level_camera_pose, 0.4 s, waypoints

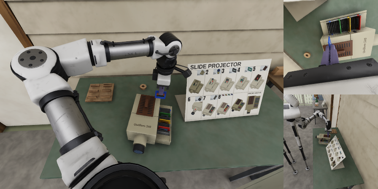R 88 434 411, -1 100 1, -15 1 -99, 2. Base. Camera 620, 0 74 67, 100 0 0
R522609353499600501485501401002 B500500500

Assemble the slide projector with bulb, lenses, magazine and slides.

R531614349500600500483500402000
